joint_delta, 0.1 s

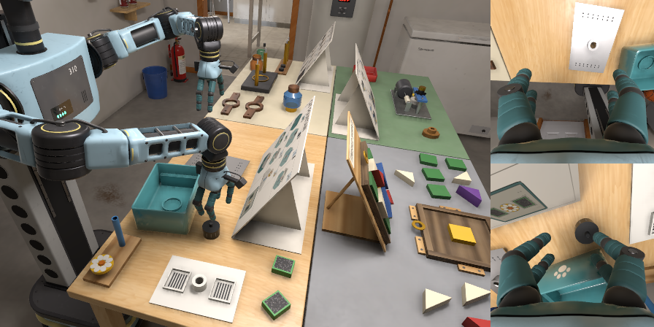R joints 93 17 -104 68 -82 79 -23, 559 -79 82, 0 0 -100, -29 -96 0, 59, tips 19 -38 131, 19 37 131, -19 37 131, -19 -37 131. L joints 110 61 -95 109 -77 98 -41, 442 255 228, 0 0 -100, 0 -100 0, 112, tips 19 66 131, 19 -66 131, -19 -66 131, -19 66 131. Torso joints 621. Base. Camera 766 -696 697, -16 79 -59, 97 23 3

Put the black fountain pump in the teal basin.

R504544499539494499418501t500500500i500500500m500500500r500500500 B500500500
